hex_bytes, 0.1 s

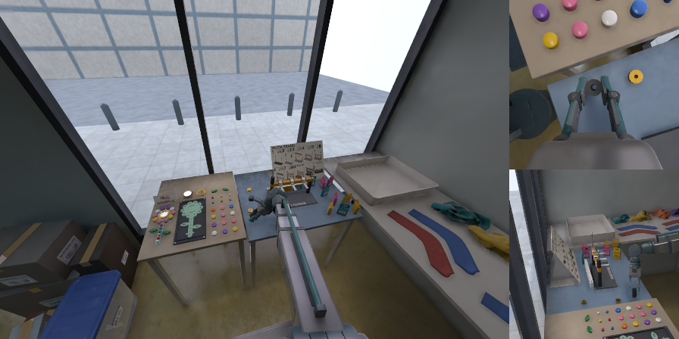R -14 804 622, -59 81 5, 8 0 100, 22. Base. Camera 823, 0 60 80, 100 0 0

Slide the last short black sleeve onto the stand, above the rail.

7AD8D46D57D37FC835FFB800800800
